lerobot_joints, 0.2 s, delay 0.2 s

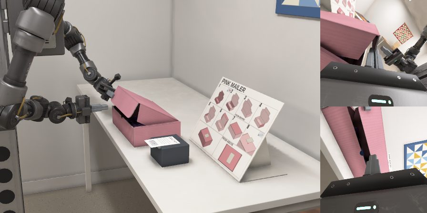R joints -27 3 -57 100 46 19 -99, 302 -12 916, 99 15 -3, 3 0 100, 0. L joints 42 47 -105 90 17 46 -106, 374 129 920, 3 -100 0, -85 -3 52, 2. Torso joints 870. Base. Camera -32 -1623 1412, 33 90 -29, 94 -34 1
{"right_j1.pos": -27.0, "right_j2.pos": 3.1, "right_j3.pos": -57.1, "right_j4.pos": 99.7, "right_j5.pos": 46.0, "right_j6.pos": 18.7, "right_j7.pos": -98.6, "right_grip.pos": 0, "left_j1.pos": 41.7, "left_j2.pos": 47.2, "left_j3.pos": -105.3, "left_j4.pos": 89.7, "left_j5.pos": 17.2, "left_j6.pos": 46.3, "left_j7.pos": -105.5, "left_grip.pos": 2, "t1.pos": 869.7, "forward.pos": 0.0, "left.pos": 0.0, "turn_left.pos": 0.0}

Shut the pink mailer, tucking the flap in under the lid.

{"right_j1.pos": -27.0, "right_j2.pos": 3.1, "right_j3.pos": -57.1, "right_j4.pos": 99.7, "right_j5.pos": 46.0, "right_j6.pos": 18.7, "right_j7.pos": -98.6, "right_grip.pos": 0, "left_j1.pos": 41.5, "left_j2.pos": 46.8, "left_j3.pos": -105.6, "left_j4.pos": 88.8, "left_j5.pos": 18.1, "left_j6.pos": 46.9, "left_j7.pos": -108.4, "left_grip.pos": 3, "t1.pos": 869.8, "forward.pos": 0.0, "left.pos": 0.0, "turn_left.pos": 0.0}
